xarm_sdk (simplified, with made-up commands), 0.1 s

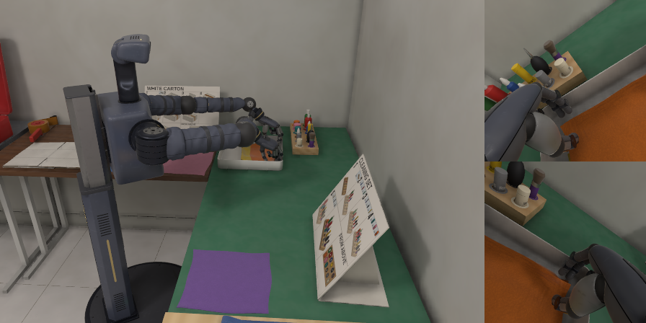R 654 35 38, 14 4 -99, 86 -51 10, 32, tips 15 23 125, 23 70 126, 6 70 125, -10 40 66, -22 39 59. L 759 206 40, 4 -14 -99, -86 50 -10, 33, tips 15 -23 125, 24 -70 126, 6 -72 126, -10 -40 66, -22 -39 60. Base. Camera -164 -1378 842, 38 81 -45, 90 -43 -1
right.set_servo_cartesian([654.4, 34.7, 38.0, 174.2, -5.8, 60.1])
right.set_gripper_position(282)
right.move_thumb(14.9, 23.2, 124.8)
right.move_index(23.4, 70.0, 125.7)
right.move_middle(6.1, 70.0, 125.2)
right.move_ring(-10.2, 40.0, 66.2)
right.move_little(-21.8, 39.4, 59.3)
left.set_servo_cartesian([758.8, 206.1, 40.0, -174.0, -5.8, -120.6])
left.set_gripper_position(289)
left.move_thumb(15.2, -23.5, 124.7)
left.move_index(23.5, -70.1, 125.6)
left.move_middle(6.4, -72.2, 125.9)
left.move_ring(-10.2, -40.4, 66.0)
left.move_little(-21.5, -39.0, 59.7)
base.move(0.0, 0.0, 0.0)

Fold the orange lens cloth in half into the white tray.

right.set_servo_cartesian([654.6, 34.9, 39.8, 174.2, -5.8, 60.1])
right.set_gripper_position(286)
right.move_thumb(15.0, 23.3, 124.8)
right.move_index(23.3, 70.0, 125.7)
right.move_middle(6.2, 69.9, 125.2)
right.move_ring(-10.3, 39.9, 66.2)
right.move_little(-21.5, 39.5, 59.3)
left.set_servo_cartesian([759.0, 206.2, 41.7, -174.0, -5.8, -120.6])
left.set_gripper_position(285)
left.move_thumb(15.3, -22.9, 124.9)
left.move_index(24.3, -70.6, 125.0)
left.move_middle(6.4, -71.2, 125.9)
left.move_ring(-10.3, -40.5, 66.1)
left.move_little(-21.3, -38.8, 59.9)
